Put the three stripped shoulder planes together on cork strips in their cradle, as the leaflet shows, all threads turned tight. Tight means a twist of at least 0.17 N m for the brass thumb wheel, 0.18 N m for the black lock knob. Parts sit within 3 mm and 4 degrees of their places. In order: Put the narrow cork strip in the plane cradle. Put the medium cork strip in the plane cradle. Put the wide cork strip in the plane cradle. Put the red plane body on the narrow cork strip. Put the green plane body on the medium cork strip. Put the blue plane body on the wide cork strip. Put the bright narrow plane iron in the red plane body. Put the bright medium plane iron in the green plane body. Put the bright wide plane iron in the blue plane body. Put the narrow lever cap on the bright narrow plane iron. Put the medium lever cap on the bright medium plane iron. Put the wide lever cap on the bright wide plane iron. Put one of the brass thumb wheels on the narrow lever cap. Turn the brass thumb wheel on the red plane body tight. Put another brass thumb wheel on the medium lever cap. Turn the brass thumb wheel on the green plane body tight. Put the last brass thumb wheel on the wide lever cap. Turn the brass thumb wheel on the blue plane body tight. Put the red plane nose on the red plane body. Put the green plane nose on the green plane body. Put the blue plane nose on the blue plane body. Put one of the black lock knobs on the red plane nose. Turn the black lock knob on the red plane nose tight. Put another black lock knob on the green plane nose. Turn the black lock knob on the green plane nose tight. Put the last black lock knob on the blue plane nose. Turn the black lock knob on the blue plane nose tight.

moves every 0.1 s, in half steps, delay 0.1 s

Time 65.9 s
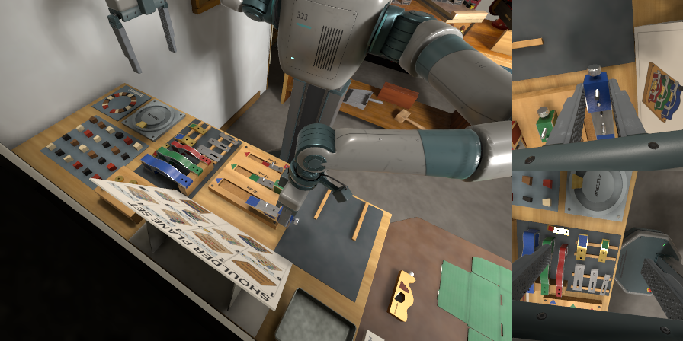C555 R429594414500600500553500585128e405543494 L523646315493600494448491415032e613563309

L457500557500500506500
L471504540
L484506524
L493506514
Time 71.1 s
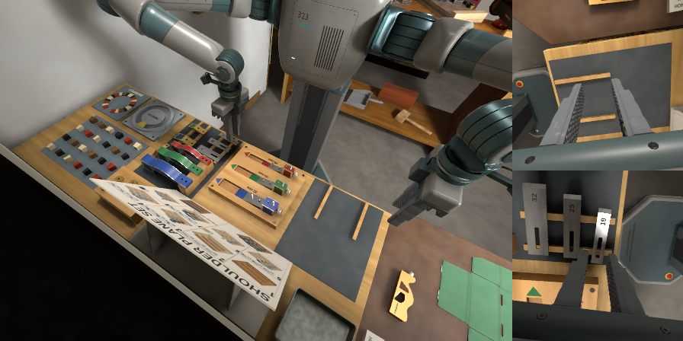C555 R484654395500600500559500581026e413554428 L587623305499600500447500415040e668558327

L523508496
hold
hold
hold
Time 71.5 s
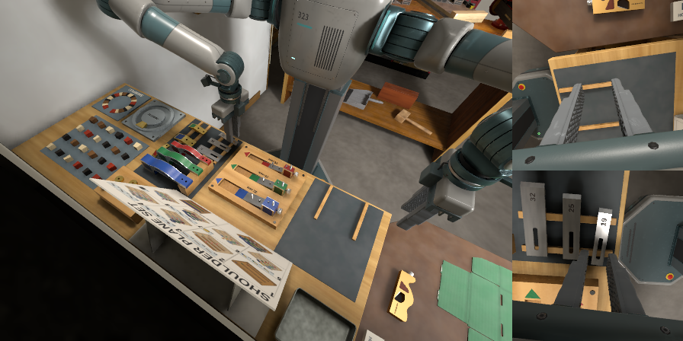C555 R484656395500600500559500581026e413556428 L591624304499600500447500415040e672560330

hold
hold
R500500503
R497500503 L497498503
R495500504 L495498504
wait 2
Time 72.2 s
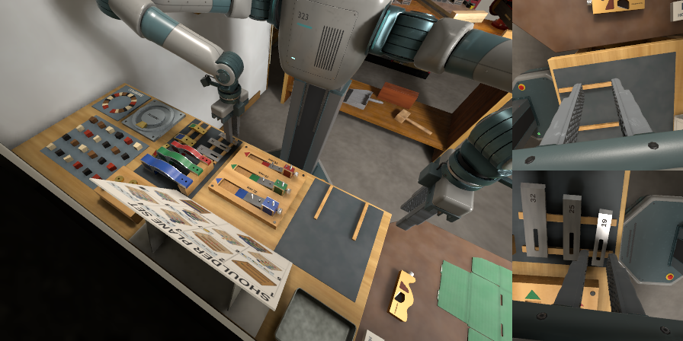C555 R484656395500600500559500581026e413556428 L591624304500600500447500415040e672560330

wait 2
R501506504
R501512507
R501520507
R500524506
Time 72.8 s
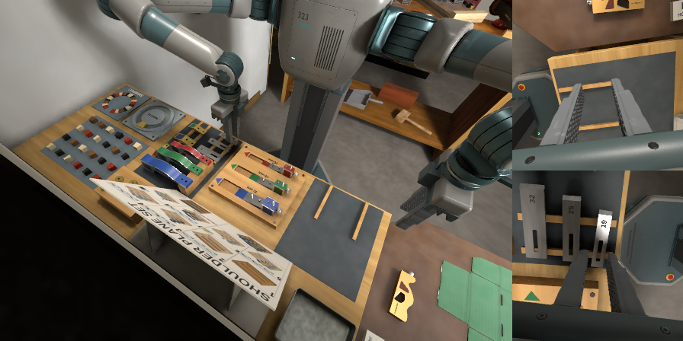C555 R484657395500600500559500581026e413557428 L591624304500600500447500415040e672560330

R500522503
R500516503
R500508503
hold
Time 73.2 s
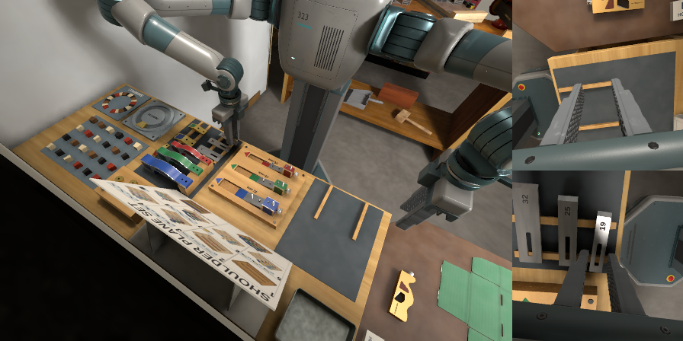C555 R484661396500600500559500581026e413560427 L591624304500600500447500415040e672560330

hold
hold
R500500503500500500474
hold
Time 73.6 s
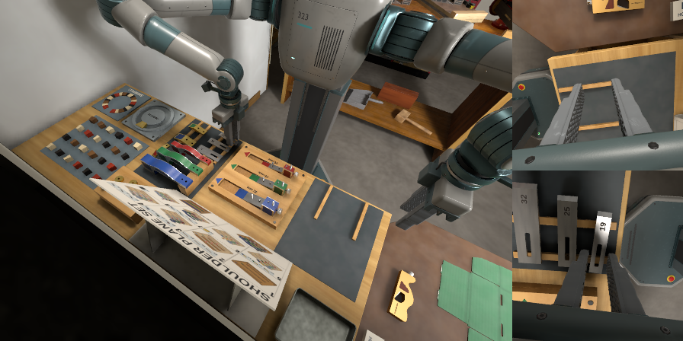C555 R484661396500600500559500581024e413561427 L591624304500600500447500415040e672560330

hold
hold
R501492502
R503482497499500498500
R514468488497500497500e508474494
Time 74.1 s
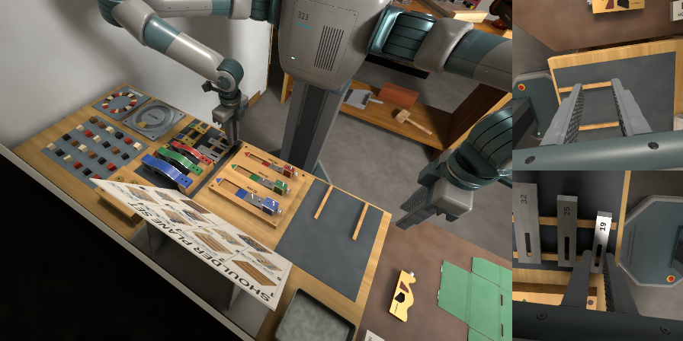C555 R484661396500600500559500581018e413560427 L591624304500600500447500415040e672560330

R529458476496500495500
R549454459495498494500
R569454442494496492500
R581460429494494490500e544482434
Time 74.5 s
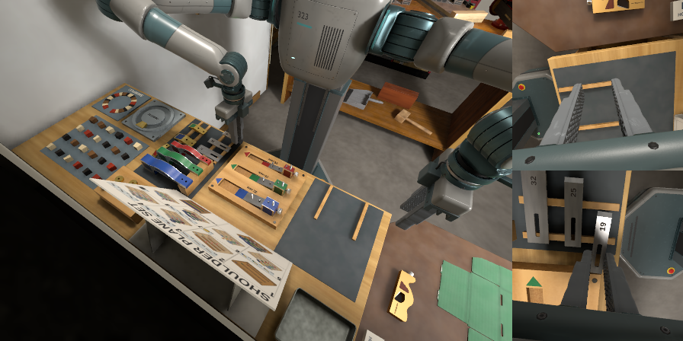C555 R489654391502600498559500581018e415556425 L591624304500600500447500415040e672560330

R590466424493494488500e549488430
R591472421491496486500e553494432
R591476421490496488500
R587480427490496488500
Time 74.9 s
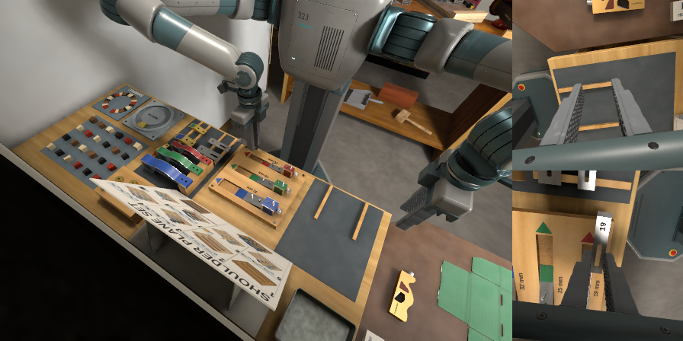C555 R505648377509599494556500583018e424553413 L591624304500600500447500415040e672560330

R580484433491494489500
R567490443492496491500
R552498456494496492500
R535504470495498494500e518514477
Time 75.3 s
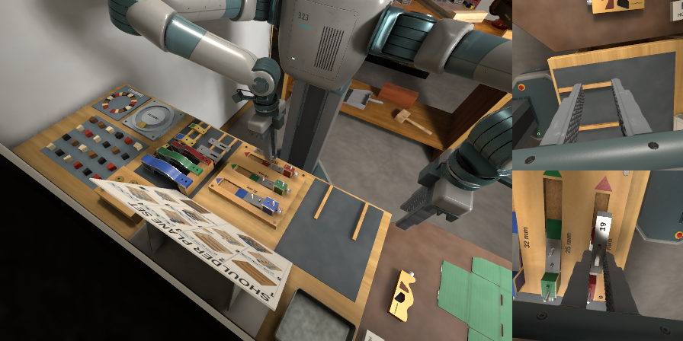C555 R518646366515598491554500584018e432555403 L591624304500600500447500415040e672560330

R520510483e511512485
R510508494497500497500e506508492
R504506499
hold
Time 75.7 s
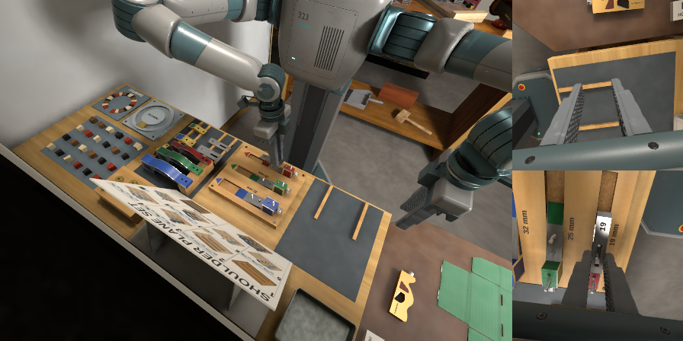C555 R522648363517598489553500585018e435556400 L591624304500600500447500415040e672560330

hold
hold
R498504501
R498510501
R500516503
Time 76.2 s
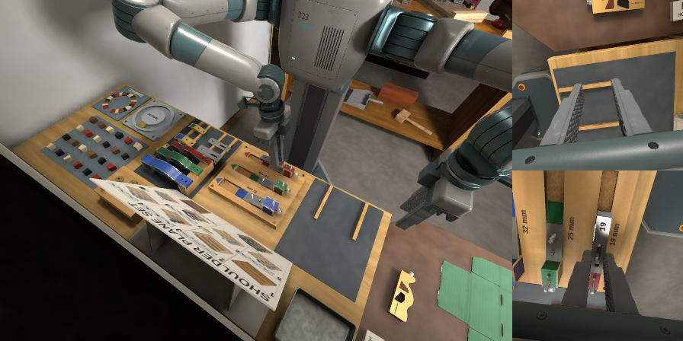C555 R522648362517598489553500585018e435557399 L591624304500600500447500415040e672560330

R501516502
R503516500
R503516500
R503516503494498505500
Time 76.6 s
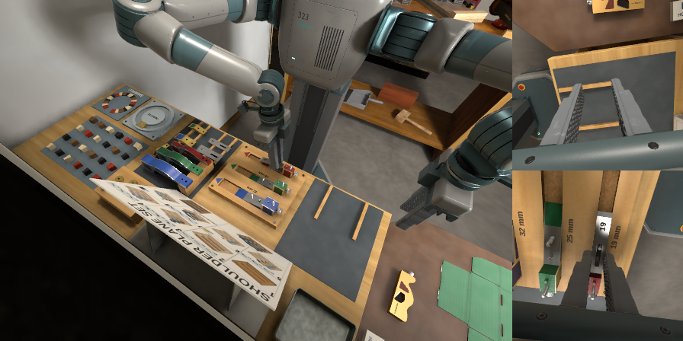C555 R523651362518598489553500585018e435559399 L591624304500600500447500415040e672560330

R503512503492498506500
R500508503502500499500
R500506500517504489500
R498504501514502491500e490510506
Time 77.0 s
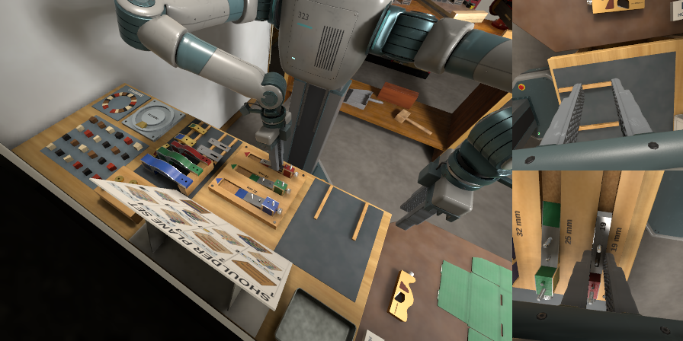C555 R523654362516598488553502585018e436560397 L591624304500600500447500415040e672560330

R500506503500500500500
R501506504491498505500
R501508504
hold
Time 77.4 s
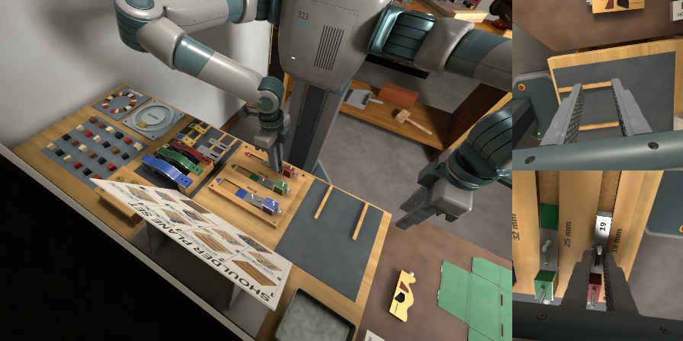C555 R523655362518598490553499585018e436561398 L591624304500600500447500415040e672560330

hold
hold
hold
hold
R500498503500500500520
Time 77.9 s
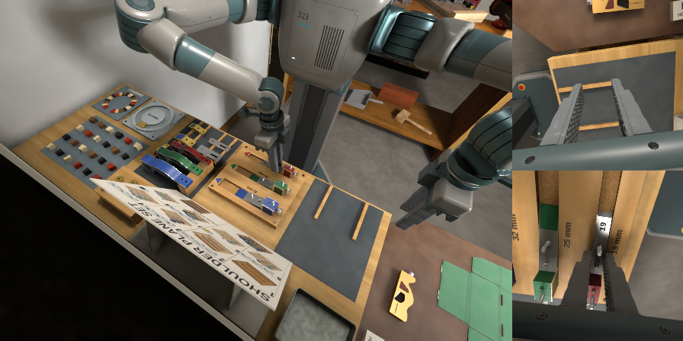C555 R523656362517598489553500585018e436562398 L590624304500600500447500415040e672560330

hold
hold
hold
R497494505
R489484509501500502500
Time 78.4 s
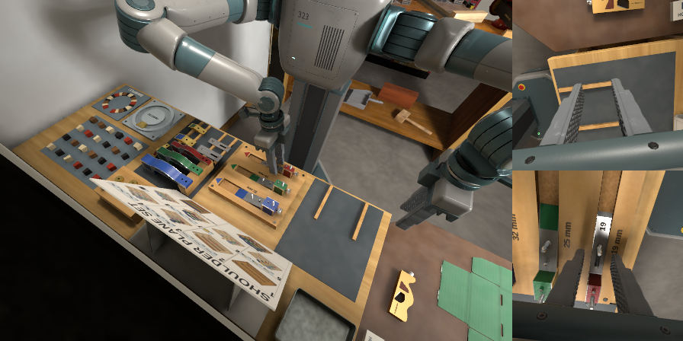C555 R523656362517598489553500585038e436562398 L591624304500600500447500415040e672560330

R473476518
R454474529502500506500
R431480542504500507500e462470545
R412486553506500510500
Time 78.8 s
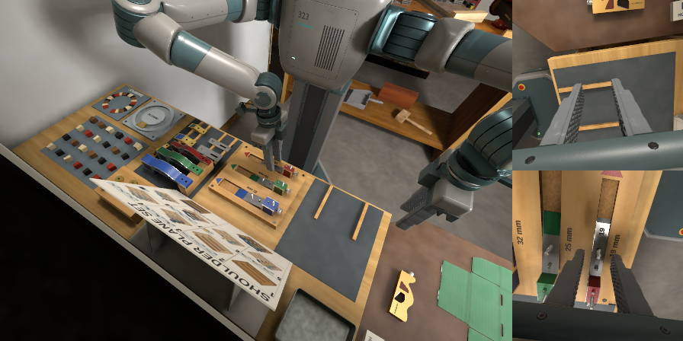C555 R519653364516598490553500585038e433559401 L591624304500600500447500415040e672560330

R398492562507500512500
R392494565507500512500
R391498566507500512500e440486581
R391500566509500511500e445488583
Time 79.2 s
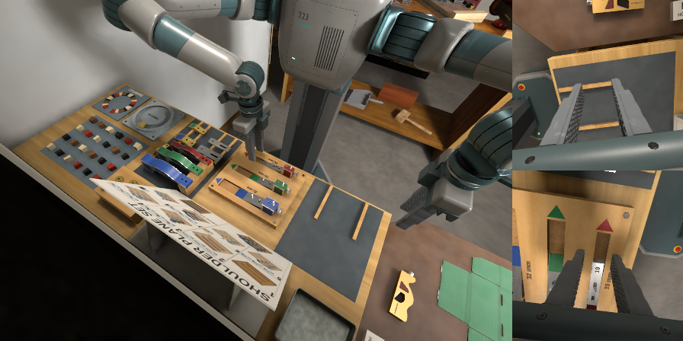C555 R503651373510599493553500585038e424555412 L591624304500600500447500415040e672560330

R397504563509500511500e454488578
R406508559509500511500e460494570
R422510547506500510500e470498557
R440514537e478504545
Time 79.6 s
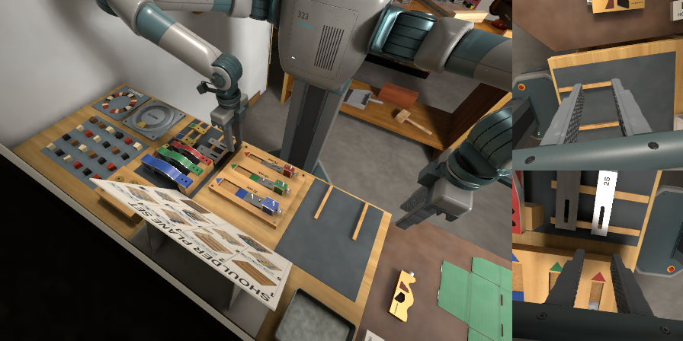C555 R485652383504600498553500585038e415553426 L591624304500600500447500415040e672560330

R459516526502500506500
R476516518
R486510509
R494506505501500502500
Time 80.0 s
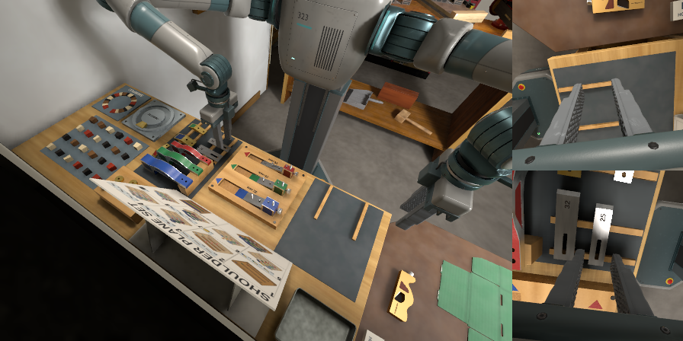C555 R476654388501600499553500585038e411554432 L590624304500600500447500415040e672560330

hold
hold
hold
R500506503
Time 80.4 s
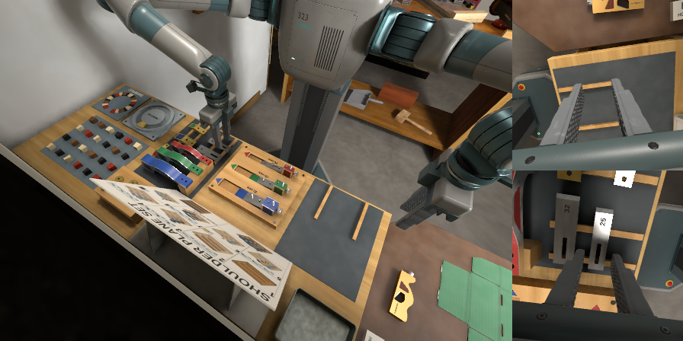C555 R476655388500600500553500585038e411554432 L591624304500600500447500415040e672560330

R500516503
R503524503
R501526502
R501522502
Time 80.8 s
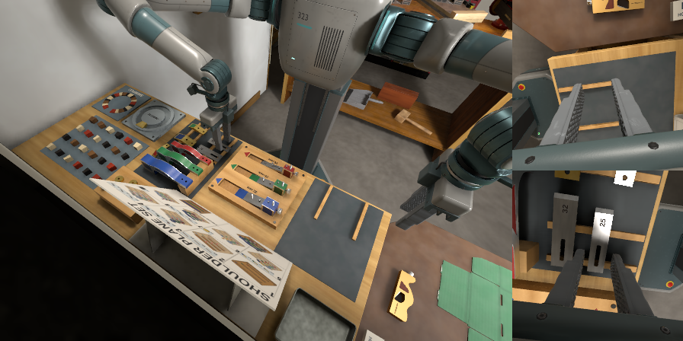C555 R476658388500600500553500585038e411556432 L591624304500600500447500415040e672560330

R500518503
hold
hold
hold
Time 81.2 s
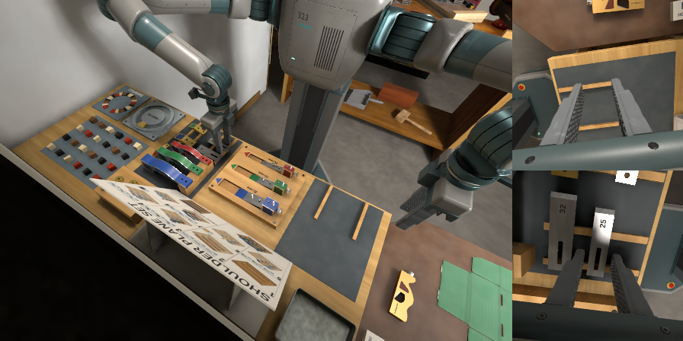C555 R476661388500600500553500585038e411559431 L591624304500600500447500415040e672560330

R500500503500500500462
hold
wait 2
R501496502
R503486497499500498500
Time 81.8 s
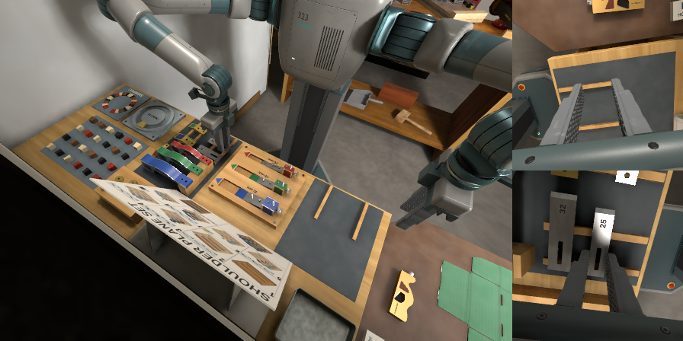C555 R476661388500600500553500585023e411559431 L591624304500600500447500415040e672560330

R511474491
R523464475497500497500
R539458459496500495500e523474465
R558458435495500491500e532478447
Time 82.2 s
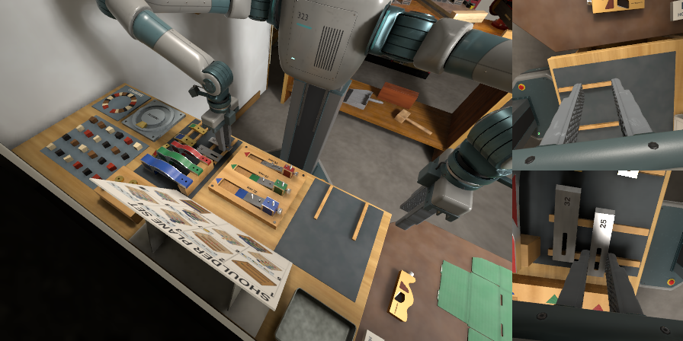C555 R478657386501600499553500585023e412557430 L590624304500600500447500415040e672560330

R574458420494500490500e540480435
R583464409493500488500e546490427
R586468407490500488500 L500498503
R586470404490500488500
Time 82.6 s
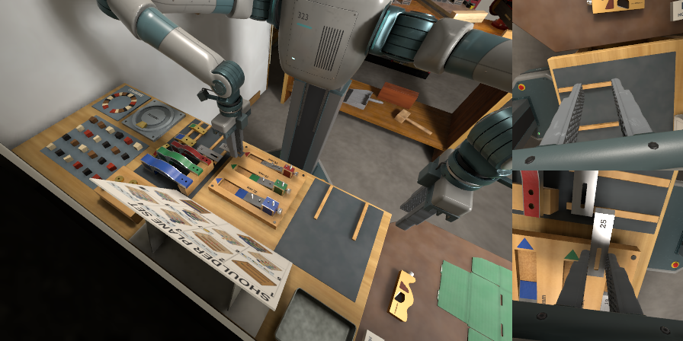C555 R491651372507600496553499585023e419553420 L591624304500600500447500415040e672560330

R586474407490500488500
R578480413493500488500
R570486425493500488500e546508446
R556492440492500491500e535512458
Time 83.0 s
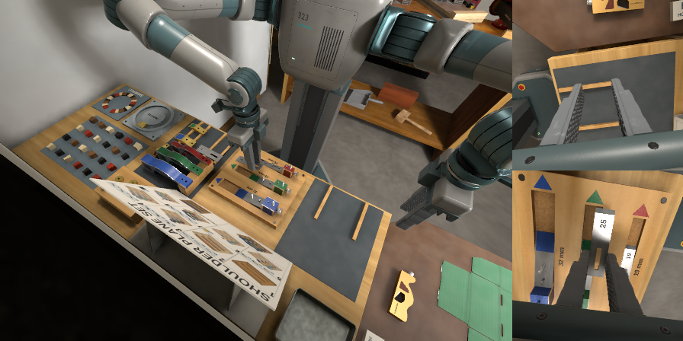C555 R505647356514599492553499585023e428554408 L591624304500600500447500415040e672560330

R541498455e529514466
R527506472496502495500e518518477
R516510484e510516487
Re503510495
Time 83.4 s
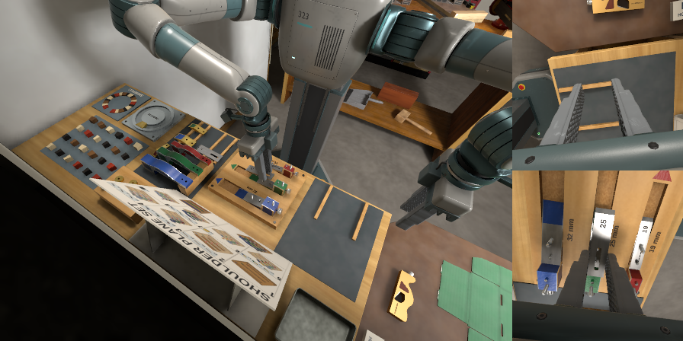C555 R513647348517598490553500585023e433556401 L591624304500600500447500415040e672560330

hold
hold
hold
R500506503
R500512503500498500500
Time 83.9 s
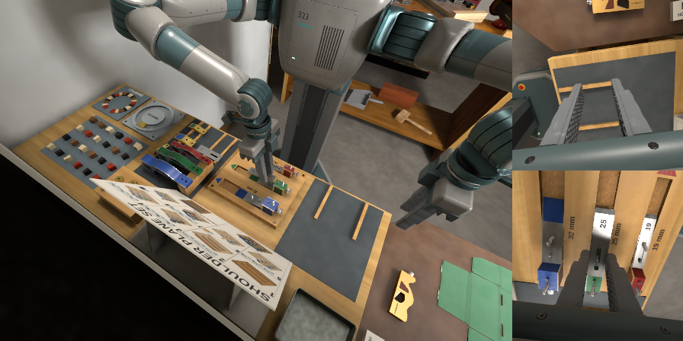C555 R513648347518598489554500584023e434557401 L591624304500600500447500415040e672560330

R500516503
R501516502
R503516503
R504516502498500501500
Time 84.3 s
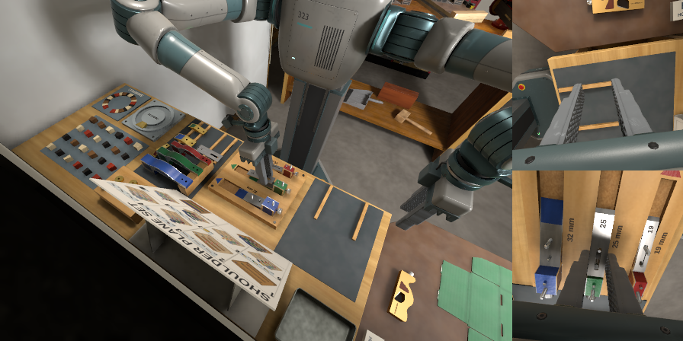C555 R513651347518598489553499585023e434559400 L591624304500600500447500415040e672560330

R501514502493500504500
R501512502490498506500
R500510503502500499500
R500506503517502489500
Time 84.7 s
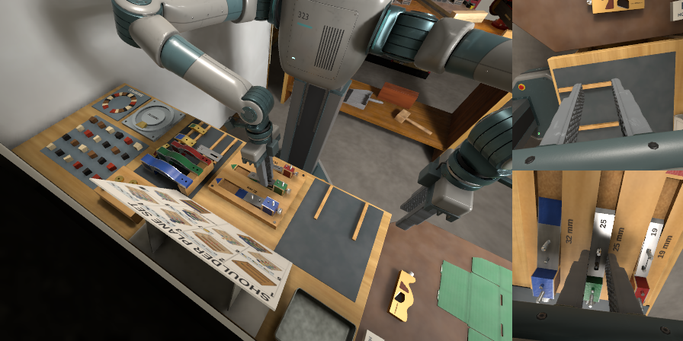C555 R514654347516598486552504585023e434560399 L591624304500600500447500415040e672560330

R498504501514502491500e499514498
R498504501500500500500
R500506503491500505500
R501506504
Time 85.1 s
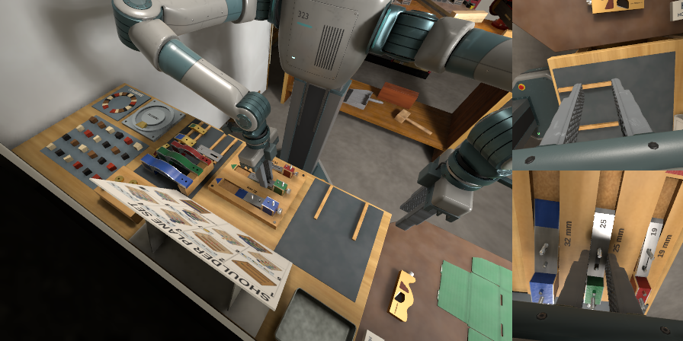C555 R514655347519598491553498585023e434562399 L590624304500600500447500415040e672559330

R501504504
hold
hold
hold
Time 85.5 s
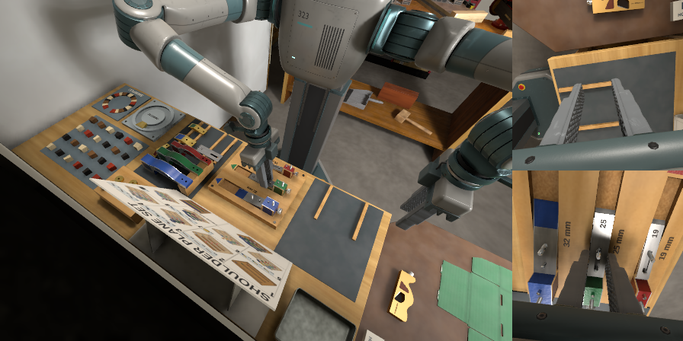C555 R514656347518598489553500585023e435562399 L591624304500600500447500415040e672559330

hold
R500498503500500500518
hold
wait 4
R498496504
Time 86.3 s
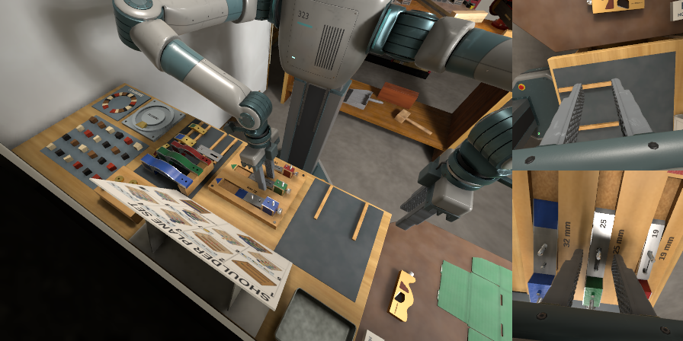C555 R514656347518598489553500585041e435562399 L591624304500600500447500415040e672559330

R492488506
R485478513500500503500
R467472526501500504500
R447470539504500507500
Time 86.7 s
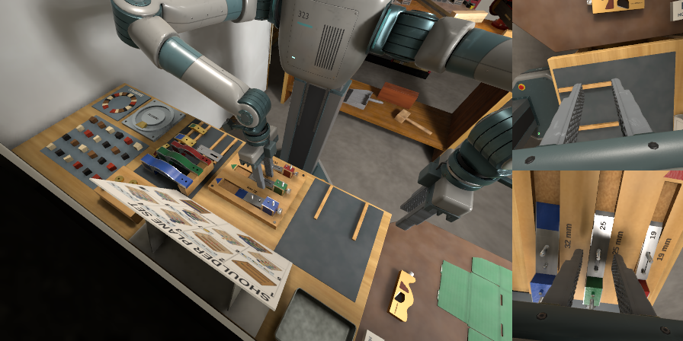C555 R512654348517598489553500585041e434561400 L591624304500600500447500415040e672559330

R423474554506500508500e459466553
R405478567508500509500
R396482575507500512500
R393484577507500512500
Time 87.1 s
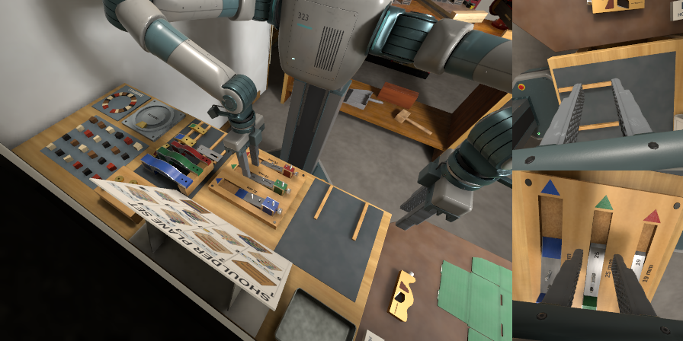C555 R499650357512599492553500585041e427555408 L591624304500600500447500415040e672560330

R393488577509500514500
R394492576510500512500e452482580
R403494568509500511500
R415500561508500509500
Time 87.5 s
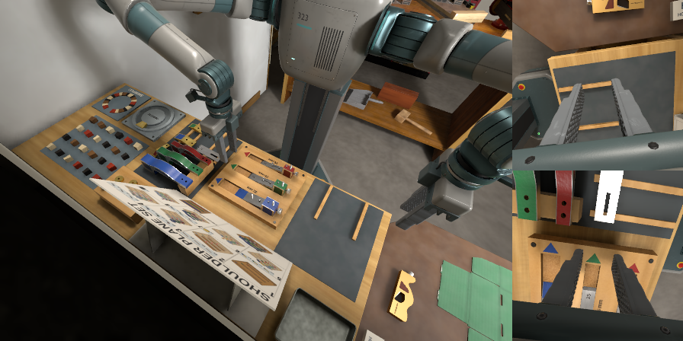C555 R481648369505600496553500585041e417552422 L590624304500600500447500415040e672560330

R432504549505500509500
R448510538504500507500
R467512526
R482512515503500503500
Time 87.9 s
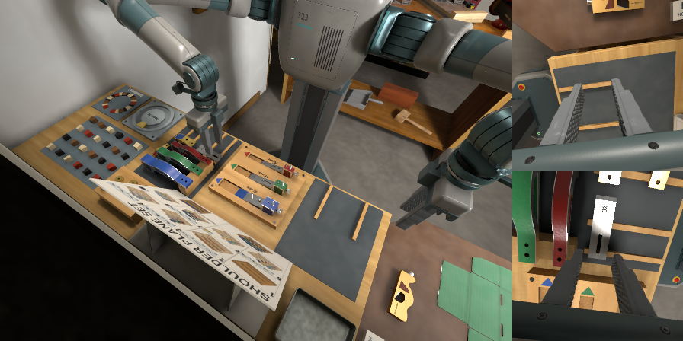C555 R469649377501600499553500585041e412551433 L590624304500600500447500415040e672560330

R492508509
hold
hold
hold
R501508502
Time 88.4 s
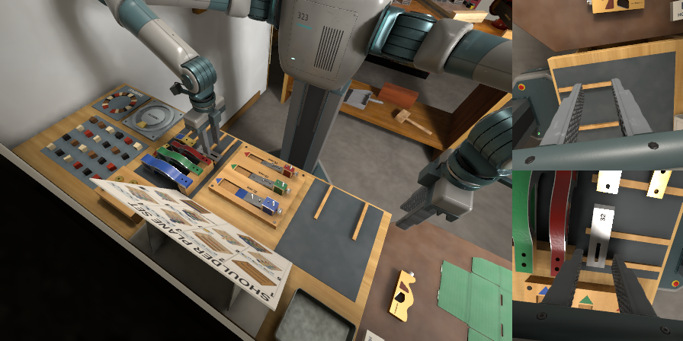C555 R467650378500600500553500585041e411552434 L591624304500600500447500415040e672560330

R501518502
R500532503e501516489
R500540503
R500542503
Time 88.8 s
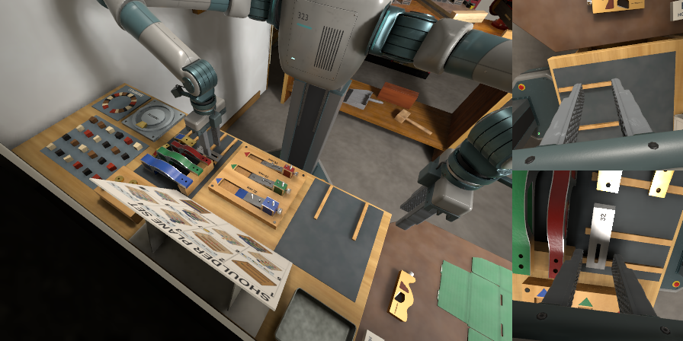C555 R468653378500600500553500585041e411554433 L591624304500600500447500415040e672560330

R500538503
R500528503
R500520503
hold
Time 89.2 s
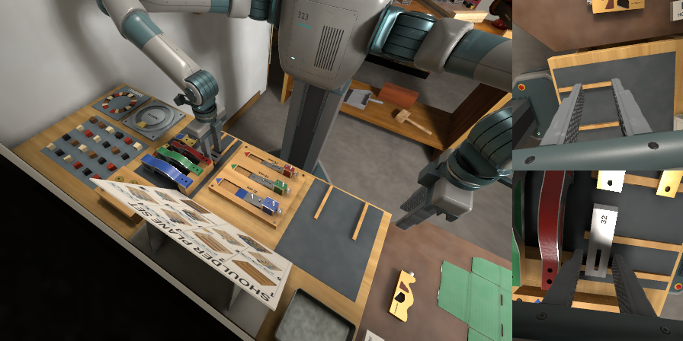C555 R468660378500600500553500585041e411558431 L591624304500600500447500415040e672560330

hold
hold
R500498503500500500460
hold
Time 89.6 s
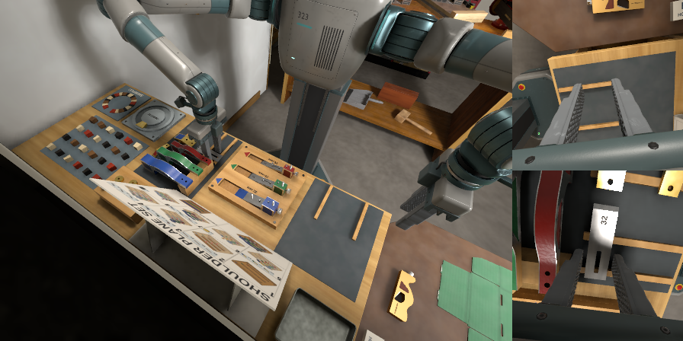C555 R468661378500600500553500585041e411559431 L591624304500600500447500415040e672560330

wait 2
R500496503
R500486503
R500472503
R500450503
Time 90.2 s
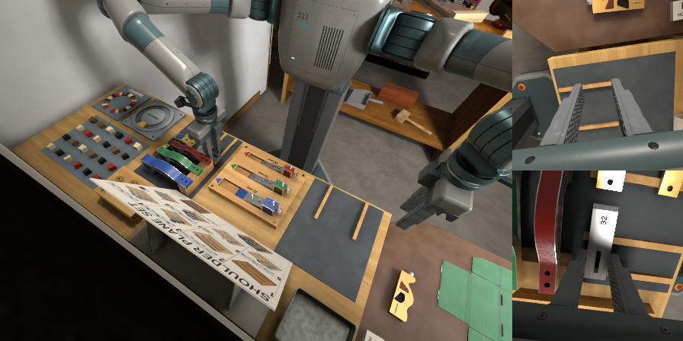C555 R468661378500600500553500585031e411558431 L591624304500600500447500415040e672560330

R503430500e503456510
R514418483499500498500e510450499
R529416463496500495500e520450483
R548434439496500493500
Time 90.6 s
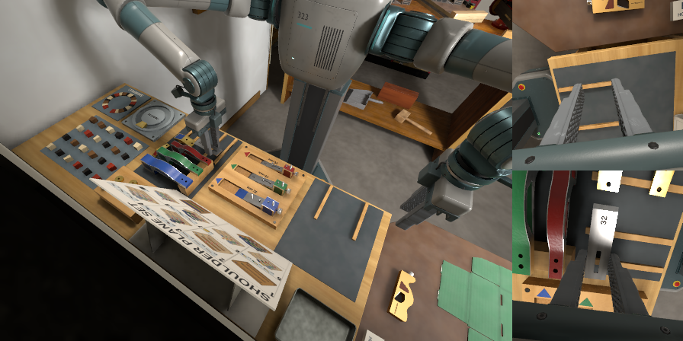C555 R468651377500600500553500585031e411552433 L590624304500600500447500415040e672560330

R562456422495500491500
R570476410494500490500
R574488404491500489500
R574492404491500489500e545512426
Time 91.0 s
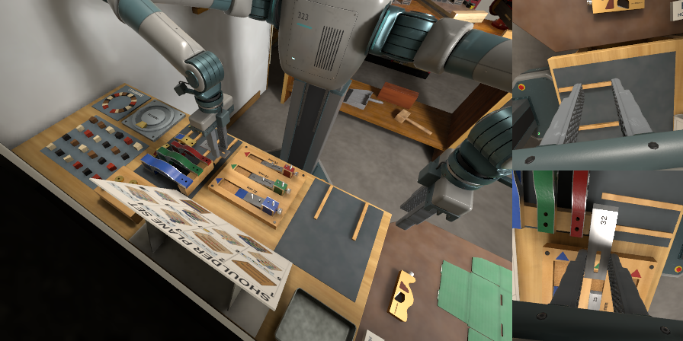C555 R478642365505600498553499585031e417548424 L591624304500600500447500415040e672560330

R573496407491500489500e549516425
R575498406491500489500e552520425
R573502407491500489500e552528428
R567510415492500491500e548530436
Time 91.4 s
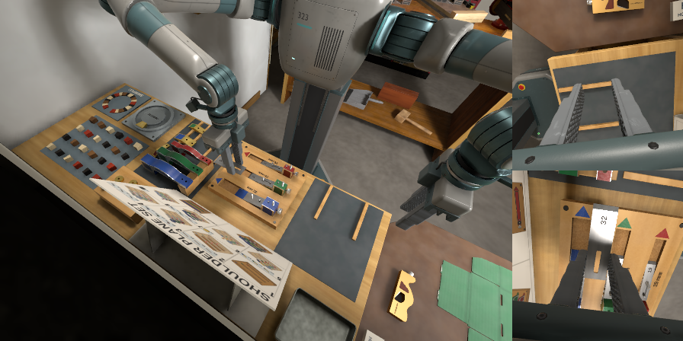C555 R491641349511599494553499585031e426550411 L591624304500600500447500415040e672560330

R556516427492500491500e543532446
R541522447
R529524463495500494500
R516524481
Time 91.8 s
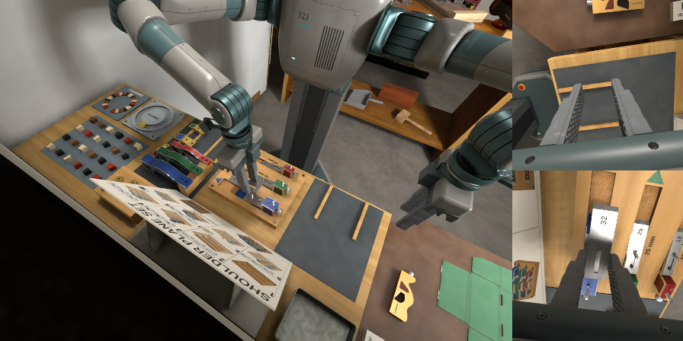C555 R501644335516598491553499585031e434555401 L591624304500600500447500415040e672560330

R508520494
R502510499
hold
hold
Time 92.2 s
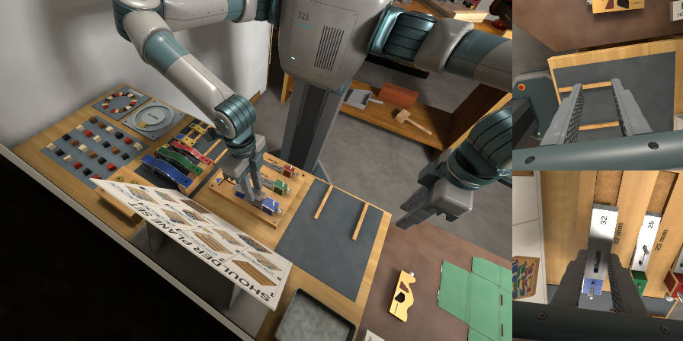C555 R504648332518598489553500585031e435558399 L590624304500600500447500415040e672560330

hold
R500506503
R500512503
R500518503
R500516500
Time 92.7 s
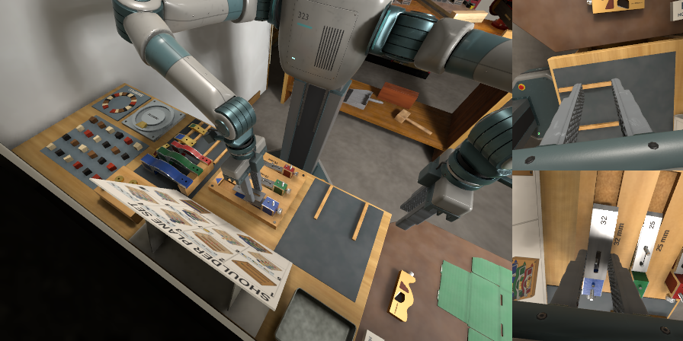C555 R504649332518598489553499585031e435559399 L591624304500600500447500415040e672560330

R501516502
R503514500498500501500
R501514502494498505500
R501512502490498506500
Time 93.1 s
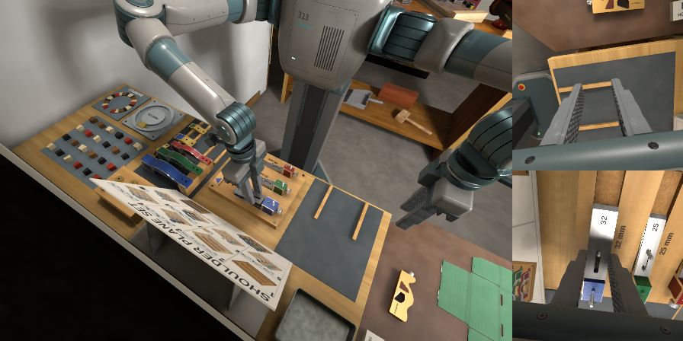C555 R504652332518598489553500585031e436561398 L591624304500600500447500415040e672560330

R500508503502500499500
R500504503517504489500
R500504503514502491500
R501506502500500500500
